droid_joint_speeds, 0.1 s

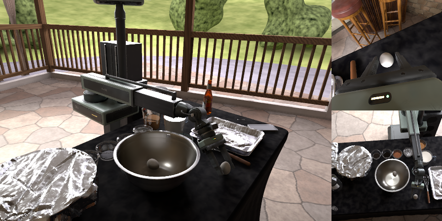R joints -92 233 -16 -45 22, 72 934 24, 17 71 -68, 97 -24 -1, 58. Torso joints 439. Camera 805 1202 587, -72 -58 -39, -64 77 3

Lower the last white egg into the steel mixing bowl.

[-0.01, -0.007, -0.01, 0.01, 0.03, 0.50, -0.003]
